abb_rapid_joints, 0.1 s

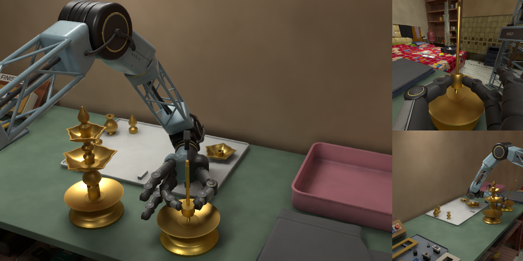R joints -19 68 -3 79 -35 108 -110, 624 15 92, -61 -78 -14, -79 61 -1, 19, tips 0 -23 175, 30 95 176, 0 19 177, -30 97 176. Torso joints 488. Base. Camera 47 -746 780, 55 69 -46, 78 -63 -2
MoveAbsJ [-19.4,68.2,-2.9,78.8,-35.0,108.1,-110.2], vmax, fine, tool0;
g_MoveTo 18.8;
Set_thumb [0.0,-23.3,174.5];
Set_index [30.3,95.4,176.4];
Set_middle [0.0,18.8,177.1];
Set_ring [-30.3,97.4,175.6];
Set_torso [487.5];
Set_base [0.0,0.0,0.0];

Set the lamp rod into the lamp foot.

MoveAbsJ [-19.5,69.3,-3.3,77.6,-35.1,109.9,-110.4], vmax, fine, tool0;
g_MoveTo 4.0;
Set_thumb [0.0,3.0,162.7];
Set_index [30.3,95.0,176.5];
Set_middle [0.0,-20.8,154.2];
Set_ring [-30.3,97.6,175.5];
